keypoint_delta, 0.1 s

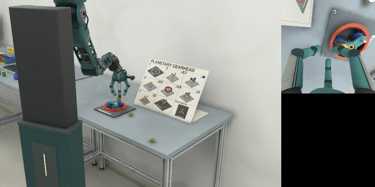R -122 673 1843, 0 100 0, -84 0 -55, 38, tips 0 -31 152, 17 10 149, -27 16 152. Base. Camera 745, 0 34 94, 100 -1 0

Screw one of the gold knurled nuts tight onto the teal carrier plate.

R512503485507499504495499495t500501500i510506503m501500500 B500500500
